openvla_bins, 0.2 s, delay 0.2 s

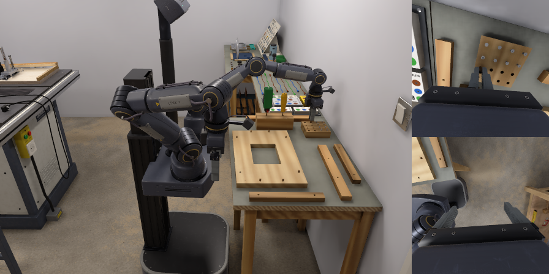R 33 82 945, 2 87 49, -10 49 -87, 110. L 554 -101 1667, 2 87 50, 10 50 -86, 6. Base. Camera 810, -2 -87 -49

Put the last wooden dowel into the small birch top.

128 128 128 128 128 128 255 111 133 110 128 128 128 1 128 128 128
